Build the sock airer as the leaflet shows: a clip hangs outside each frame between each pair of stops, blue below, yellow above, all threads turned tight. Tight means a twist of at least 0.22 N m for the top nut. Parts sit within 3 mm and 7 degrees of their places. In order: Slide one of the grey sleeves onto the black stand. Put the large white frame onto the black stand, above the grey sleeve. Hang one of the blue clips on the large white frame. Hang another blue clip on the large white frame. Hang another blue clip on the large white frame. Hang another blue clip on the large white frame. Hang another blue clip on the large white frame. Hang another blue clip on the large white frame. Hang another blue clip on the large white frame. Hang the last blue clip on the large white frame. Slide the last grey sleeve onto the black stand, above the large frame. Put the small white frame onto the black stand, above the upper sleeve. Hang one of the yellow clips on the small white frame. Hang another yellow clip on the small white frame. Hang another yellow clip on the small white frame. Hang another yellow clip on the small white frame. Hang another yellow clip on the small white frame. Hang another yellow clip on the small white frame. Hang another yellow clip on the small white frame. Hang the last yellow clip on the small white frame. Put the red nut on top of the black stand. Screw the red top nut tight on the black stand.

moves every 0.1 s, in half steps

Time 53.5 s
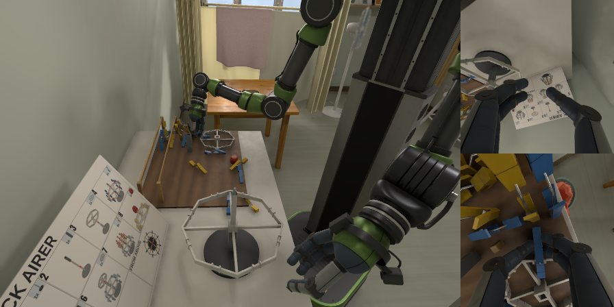C535 R465657509498600501531500595007t500489645i512513647m488513647e551609491 L532599306441581503462476411028t500523645i512478647m488478647e622605372

R502494499i500492497 L502496505504500505500
R502486499t500508497m500493497 L499492513513502509500
R502472499 L497488528528502518500
R503456501 L492484541544504529500
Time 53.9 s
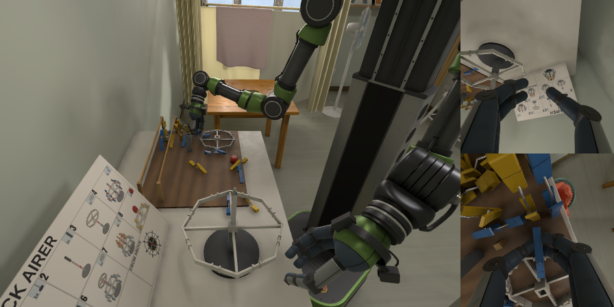C535 R465654509497600501532500595007t500489645i512513647m488513646e551608491 L532597309436576511463482409028t500523645i512478647m488478647e622606372

R503444501 L489484553558504536500
R503438501 L488484560565504537500
R504438494 L487488563570502534500
R505442482499502503500 L485490564571502532500
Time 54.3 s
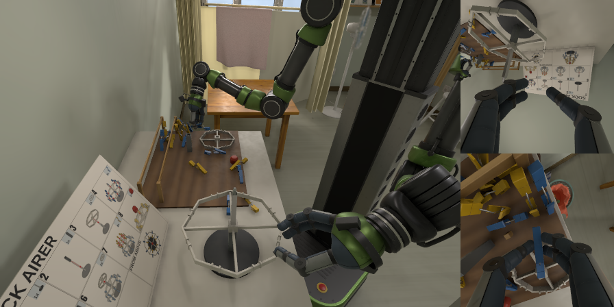C535 R465644508497600501532500595007t500489645i512513647m488513646e549608492 L528594320423551538462511408028t500523645i512478647m488478647e625607373

R509446457494504507500 L485492564571502527500
R518454422488504512500 L487494563572504524500
R524458393482506514500 L487496563573504522500
R529462373477506517500 L487498563576502518500
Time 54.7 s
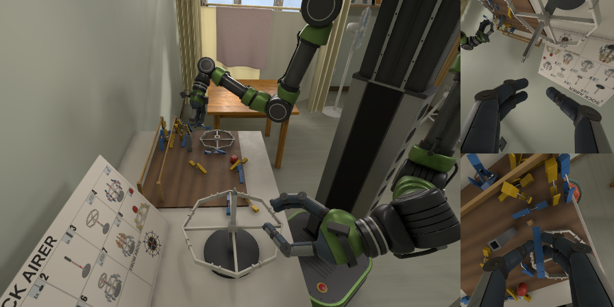C535 R467636495490599494534509594007t500489645i512513647m488513646e555610488 L525593332418519554457543421028t500523645i512478647m488478647e629608377

R529464364474508516500 L485500564576502514500
R530464362472508515500 L485500564577502511500
R528466362469508514500 L483502565577502509500
R528466362466506511500 L484504566577504505500
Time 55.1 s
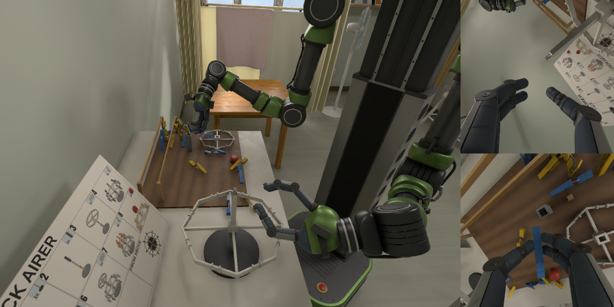C535 R472630470481596479537527589007t500489645i512513647m488513646e567612483 L522592343418487556453571448028t500523645i512478647m488478647e632610382

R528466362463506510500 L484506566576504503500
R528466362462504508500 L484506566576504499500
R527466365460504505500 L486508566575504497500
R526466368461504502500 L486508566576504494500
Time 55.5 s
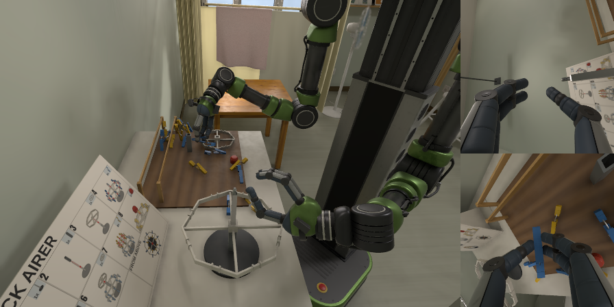C535 R476623446476588459538547580007t500489645i512513647m488513646e576612481 L519593354419463546452587487028t500523645i512478647m488478647e635611388

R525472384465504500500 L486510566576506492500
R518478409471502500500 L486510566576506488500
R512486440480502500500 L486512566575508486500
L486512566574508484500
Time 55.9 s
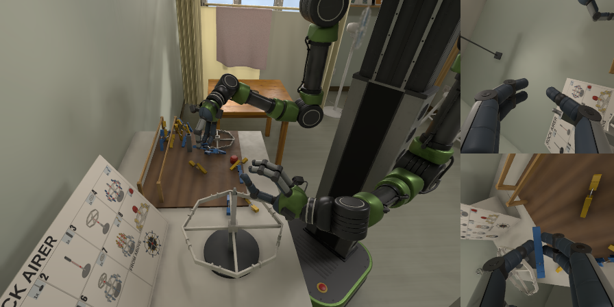C535 R479620430476581447539558571004t500490645i512512646m488512646e581612482 L516594365418451529459586529028t500523645i512478647m488478647e639612393

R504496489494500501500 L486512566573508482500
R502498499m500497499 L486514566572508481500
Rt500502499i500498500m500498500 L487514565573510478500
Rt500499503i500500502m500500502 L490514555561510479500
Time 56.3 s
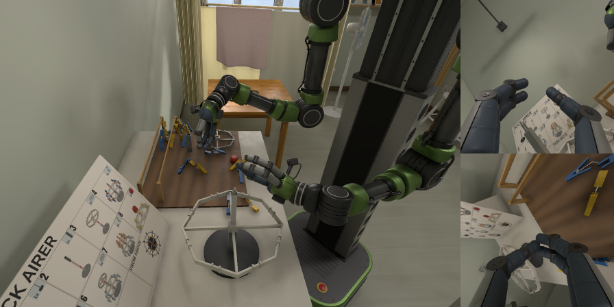C535 R479620429476580445539560570000t500496643i512506645m488507644e581612482 L513597376413453511471569566028t500523645i512478647m488478647e644612396

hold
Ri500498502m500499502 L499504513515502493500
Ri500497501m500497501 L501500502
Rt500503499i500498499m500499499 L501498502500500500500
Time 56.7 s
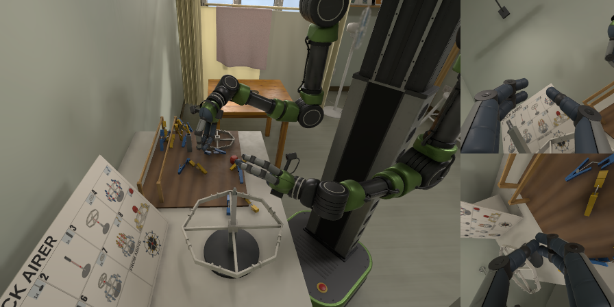C535 R479620429476580445539560570000t500495646i512506647m488507647e581612482 L512598379411456507475563574028t500523645i512478647m488478647e645612397

Rt500506497i500496498m500496498
Rt500507497i500495498m500495498 L503498501500500500500
Rt500506497i500495498m500495498
R497504508503502503500t500504498i500497498m500497499
R488516516509508505500t500497500i500502500m500502500
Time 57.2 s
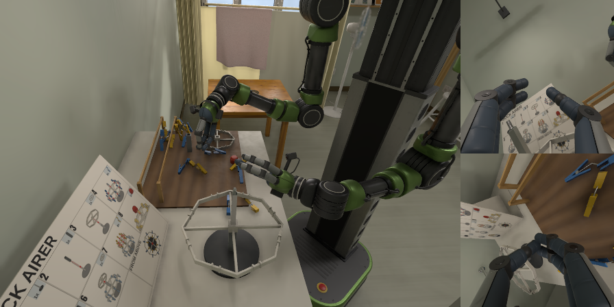C535 R479620430475580446539559570000t500497645i512505646m488505646e581612482 L512598379411456507475563574028t500523645i512478647m488478647e645612397

R472534535518514512500t500490500i500508500m500507500
R456552553527522516500t500489501i500509501m500509501
R443566567537526523500m500507501
R435574575544526524500
